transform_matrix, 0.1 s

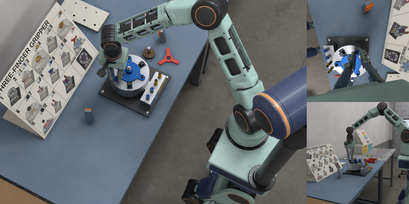R 549 -4 130, 0 0 -100, 96 27 0, 16. Base. Camera 49 682 1849, 17 -35 -92, -89 -47 1
matrix: -0.265 0.964 -0.001 0.549 0.964 0.265 -0.001 -0.004 -0.001 -0.002 -1.000 0.130; gripper: 0.016
base: 0.000 0.000 0.000

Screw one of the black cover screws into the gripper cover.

matrix: -0.681 0.732 -0.002 0.548 0.732 0.681 -0.003 -0.004 -0.001 -0.003 -1.000 0.129
